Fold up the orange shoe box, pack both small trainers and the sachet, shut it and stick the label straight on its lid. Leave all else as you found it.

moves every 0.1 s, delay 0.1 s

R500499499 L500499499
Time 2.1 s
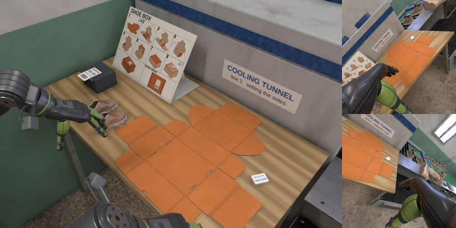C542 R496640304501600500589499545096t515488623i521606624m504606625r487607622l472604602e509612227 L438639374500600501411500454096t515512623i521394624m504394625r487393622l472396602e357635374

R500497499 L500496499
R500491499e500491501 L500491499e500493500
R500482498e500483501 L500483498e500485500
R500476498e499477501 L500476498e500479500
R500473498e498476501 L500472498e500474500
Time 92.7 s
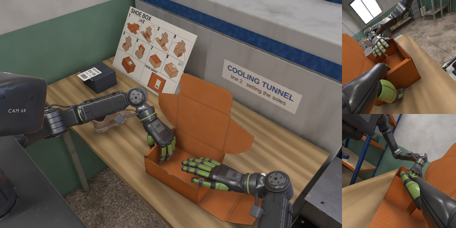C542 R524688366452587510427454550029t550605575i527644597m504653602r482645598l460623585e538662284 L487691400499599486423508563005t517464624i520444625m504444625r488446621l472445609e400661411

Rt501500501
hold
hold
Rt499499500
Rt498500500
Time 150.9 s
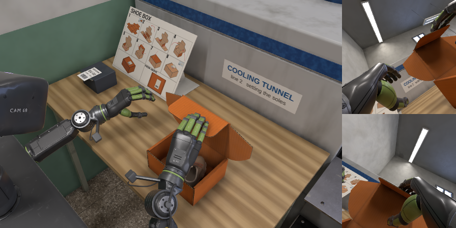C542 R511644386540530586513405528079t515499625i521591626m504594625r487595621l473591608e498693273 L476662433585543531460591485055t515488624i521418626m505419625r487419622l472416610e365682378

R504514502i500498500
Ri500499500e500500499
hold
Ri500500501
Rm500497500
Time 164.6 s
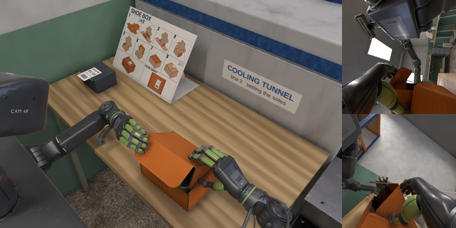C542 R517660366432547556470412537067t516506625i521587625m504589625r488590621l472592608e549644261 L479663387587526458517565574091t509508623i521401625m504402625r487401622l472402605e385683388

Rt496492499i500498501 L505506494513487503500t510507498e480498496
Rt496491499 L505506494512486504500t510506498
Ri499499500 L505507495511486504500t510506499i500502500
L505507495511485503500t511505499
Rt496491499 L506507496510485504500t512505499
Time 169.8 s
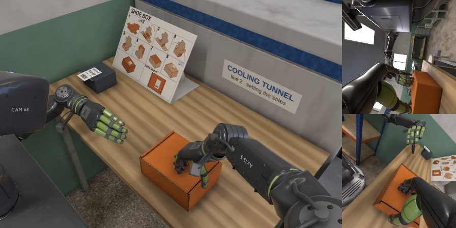C542 R513667364508599493426511567070t515505625i521589625m504590625r488590621l472591608e548592286 L458658396586550490481550584088t515505624i521401626m504402625r487401622l472402606e354669388

Rm500499501 Lt500505499i496494498m501545473r501549480l504538501
Lt500506499i496495498m502541460r502552456l507556479
Lm501520464r503532454l505545454
Lm501508478r501510470l502518458
Rm500498500 Lr501501489l499500476
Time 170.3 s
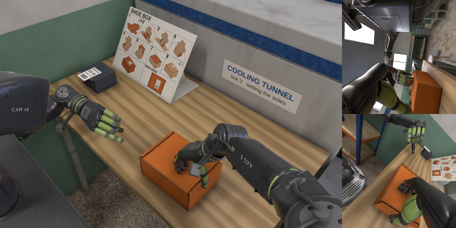C542 R513667364508599493426511567070t515505625i521589625m504590626r488590621l472591608e548592286 L458658396586550490481550584072t515511623i516395624m505453590r489457589l478455596e354669388

Lm500501496l500499494
Lr500499496l501499496
hold
Lr500500498l500499499
Lr500500499
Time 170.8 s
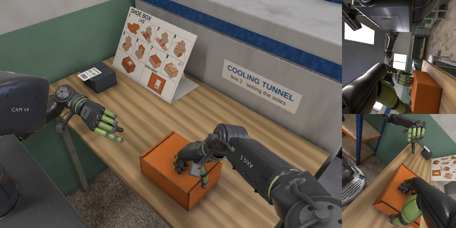C542 R513667364508599493426511567070t515505625i521589625m504589625r488590621l472591608e548592286 L458658396586550490481550584072t515512623i516395624m506456575r490460567l479461560e354669388

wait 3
R500499499 L498499501499499499500t500499500i499502501
R500493499 L489502513496494497500t500489501i499518502
R501486499 L480505526493489496500t500487501
R509482501501500499500m500501500 L475507532492486495500t500486501
R519484503 L474507533491485494500t500487500i500509499e491508475
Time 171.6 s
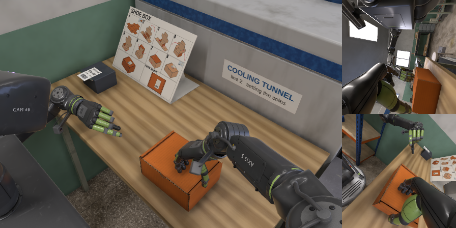C542 R513664364508599493426511567069t515505625i521589625m504588626r488590621l472591608e548591286 L454659402588547495476555580054t515503624i515410626m506456575r490460566l478461560e352671383

R530487504501500498500 L475507534491485494500t500487500i500511500e493507478
R537489505502500497500 L475507534491485495500t500487500i500512500e496507481
R540489506502500497500 L475507534491485495500t500489500i500512500e499508483
R537489505501500498500 L476507533491485495500t500491500i500505500e501507485
R522492502501500499500 L476507533492485494500t500496500i500502500e502507488
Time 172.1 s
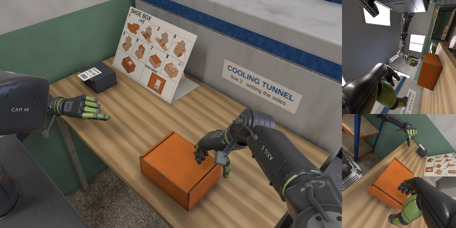C542 R527658367511599495427511567069t515505625i521589625m504589626r488590621l472591608e549592283 L441663420592538511464569562029t515485625i515424626m506457574r490460566l478461560e349675372

R507497500 L475506534492484494500t501497499i501507499m500500499r500500499l500500499e502506490
L475506534491484495500t500497500i500503500m501500500r499500500
R500499499500500499500 L475506533491485495500t500495499i500505499r500500499
L476506533491485494500t501488497i501511497m500500497r500500498l501500498
L476506533491485494500t500498500i500502500m499500500r501500500l501500500
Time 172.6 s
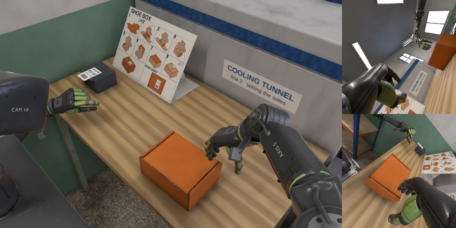C542 R535656368513599496427512567070t515505625i521589625m504589626r488590621l472591608e549592283 L426667441589532533457583536017t515476624i515432625m507457574r490460566l478461559e351679367

L476506533491485495500t499503501i499495501r500500501e513509499
L476505533492485495500t499506502e512508501
L476506533491485495500e508504503
L476506534491485495500e506502504
L476505534491484494500e506501506
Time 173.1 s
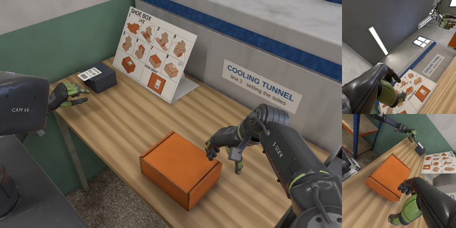C542 R535656368513599496427512567070t515505625i521589625m504589626r488590621l472591608e549592283 L413671460581530551460591510016t515475624i515431625m506457574r490460566l479461559e357682368

L476505533492484494500
L476505533492485495500
L476505533491485495500
L476505533491485495500
L478505531492486495500e504498511
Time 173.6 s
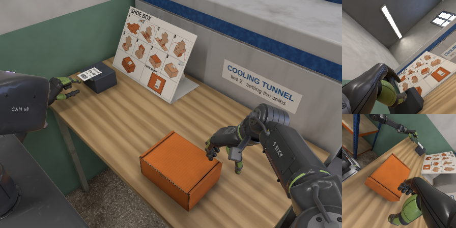C542 R535656368513599496427512567070t515505625i521589625m504589626r488590621l472591608e549592283 L400674478569531566470594487017t515476625i515431625m506457574r490460566l479461559e360683372

L487502519495490497500
L496499505498496499500
hold
hold
hold
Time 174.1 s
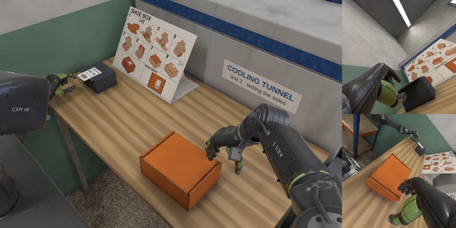C542 R535656368513599496427512567070t515505625i521589625m504589626r488590621l472591608e549592283 L392676489559534573479594473017t515476625i515431625m506457574r490460566l479461559e361682375

hold
hold
R500499498 L501498498
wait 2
L500498499
hold
L504498503t500493500i500504500
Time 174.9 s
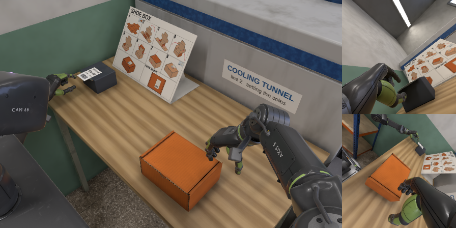C542 R535656368513599496427512567070t515505625i521589625m504589626r488590621l472591608e549592283 L393676489559534573479594473017t515476625i515431625m506457574r490460566l479461559e361682375

L510498511
L515498517t500494500i500504500
L516498519t500495500i500504500
L512498514t500495500i500504500
L505498506t500495500i500504500
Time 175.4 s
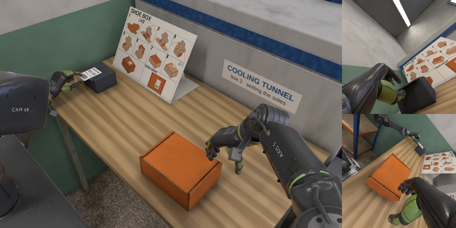C542 R535656368513599496427512567070t515505625i521589625m504589626r488590621l472591608e549592283 L398676495559534573479594473007t515468625i515435625m506457574r490460566l479461559e366681382

Lt500495500i500505500
L500498498t500495500i500505500
Lt500495500i501505500
Lt500495500i501505500
Li501505500
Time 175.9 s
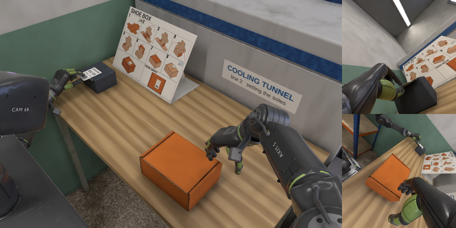C542 R535656368513599496427512567070t515505625i521589625m504589626r488590621l472591608e549592283 L400676497559534573479594473000t515461625i516443626m506457574r490460566l479461559e367681384

Li500505500
Lt500496498i500504498
Lt501491496i501508496m500500498r500500498l500500498
Lt501487495i502511495m501500497r500500497
Lr500500497l501500497
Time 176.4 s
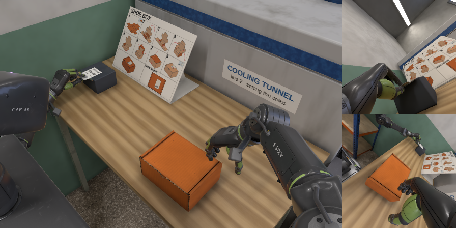C542 R535656368513599496427512567070t515505625i521589625m504589626r488590621l472591608e549592283 L400676497559534573479594473000t515458624i516445626m506457573r490460565l479461559e368681384

L499496498t501490496m500500497r500500497
L499491497m500500497r500500497l501500498
L499486497m500500497r500500497l500500498
L498481496m500500497r500500497l500500498e488495498
L497477495t501491497m500500497l500500498
